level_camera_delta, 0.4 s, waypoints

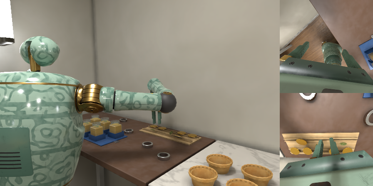R 93 346 1210, 3 100 -3, -85 4 53, 22. L -645 281 1298, 1 100 0, 100 -1 -6, 110. Base. Camera 435, 0 14 99, 100 2 0

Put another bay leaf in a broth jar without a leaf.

R577538511499495498500 L500500500 B500500500
